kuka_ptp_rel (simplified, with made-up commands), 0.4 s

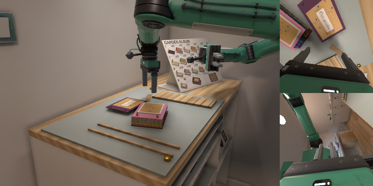R joints 63 35 -78 112 -26 52 6, 375 58 204, -58 81 0, 0 0 -100, 22. L joints 100 34 -111 92 98 -75 -70, 632 174 83, -1 0 -100, 81 -58 -1, 110. Torso joints 638. Base. Camera 94 936 335, 59 -76 -29, -79 -61 0

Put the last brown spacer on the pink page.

L: PTP_REL {A1 -3.54, A2 -6.47, A3 2.07, A4 -8.16, A5 -0.36, A6 -0.45, A7 -17.28}
